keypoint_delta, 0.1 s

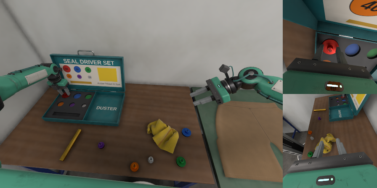R 242 423 360, -82 57 0, 0 0 100, 40. L -544 636 593, 0 100 0, 100 0 -8, 41. Base. Head 5 47. Camera 683, 0 74 68, 100 0 0

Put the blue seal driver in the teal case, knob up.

R500500500500500500500500500 L501484500505501498493501499 B500500500 E501500
